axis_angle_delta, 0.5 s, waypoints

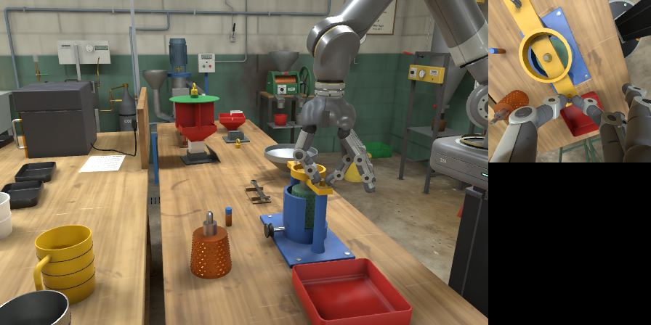R 524 -32 201, 1 0 -100, -79 62 0, 7, tips 0 -17 175, 30 101 173, 0 14 178, -30 98 175. Camera 982 648 486, -35 -89 -30, -93 37 0

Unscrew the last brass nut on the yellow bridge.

position: -0.1 -0.1 0.2; rotation: 0.01 0.09 -1.00 1.5; gripper: 1.2; thumb: 0.0 -0.3 0.0; index: 0.0 -0.1 0.0; middle: 0.0 0.3 0.0; ring: 0.0 0.0 0.1
